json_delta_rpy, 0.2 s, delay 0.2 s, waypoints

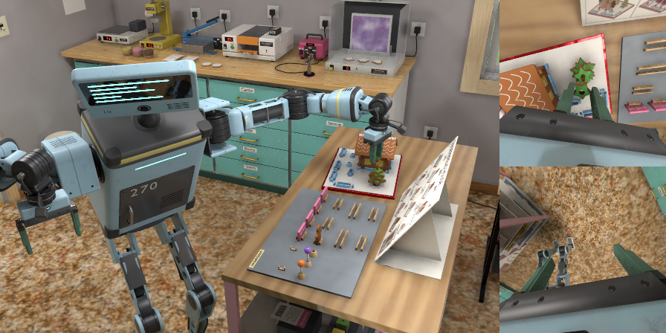R 328 -375 261, 0 0 -100, 0 -100 0, 110. L 346 755 126, 0 0 -100, 18 -98 0, 30. Base. Camera 1457 -499 1012, -74 47 -49, 56 83 -4

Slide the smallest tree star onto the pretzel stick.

{"right": {"position": {"x": 0.2, "y": 0.0, "z": -0.1}}, "left": {"position": {"x": 10.4, "y": 1.2, "z": -17.8}, "rotation": {"roll": 0.4, "pitch": 0.2, "yaw": 0.0}, "grip": 0.00}, "base": {"forward": 0.1, "left": 0.1, "turn_left": 0.0}}
